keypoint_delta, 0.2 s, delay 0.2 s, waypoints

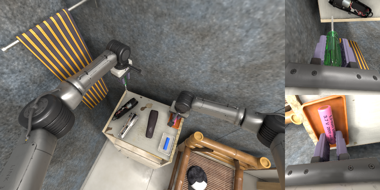R 194 735 293, 0 100 1, -90 0 43, 17. L -94 558 418, 0 100 -1, -58 -1 -82, 28. Base. Head -10 60. Camera 768, 0 87 50, 100 0 0

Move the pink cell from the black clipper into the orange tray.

R499510499509499496491499505 L500500500516499523484499478 B500500500
